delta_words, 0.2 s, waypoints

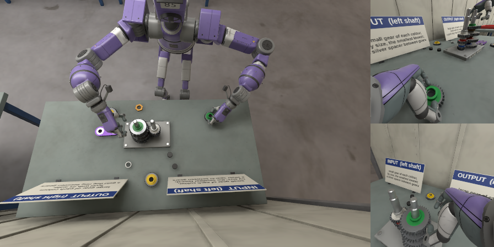R -227 782 272, 48 87 8, 17 0 -99, 28, tips 16 17 107, 16 77 108, 6 44 74, -10 40 66. L 197 932 397, -45 87 17, 35 -1 94, 28, tips 17 -17 107, 16 -77 107, 7 -43 74, -10 -40 66. Base. Camera 944, 6 93 35, 100 -6 0

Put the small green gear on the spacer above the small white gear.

R right 0 close 1t500500500i500500500m500500500r500500500 L down 4 away 1 tipnear 1 close 18t500487500i501513501m500500500r500500499 B500500500
